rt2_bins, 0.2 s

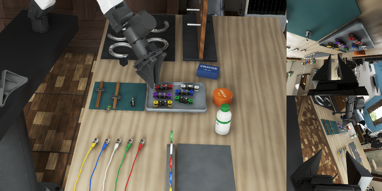R 218 -191 195, 67 53 -52, 72 -33 61, 75. L 564 64 66, 64 -42 -65, 49 87 -8, 20. Camera 835 -1192 1004, -19 77 -61, 97 24 0

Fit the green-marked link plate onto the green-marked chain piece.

0 128 128 128 128 128 128 0 115 119 131 128 126 99 187
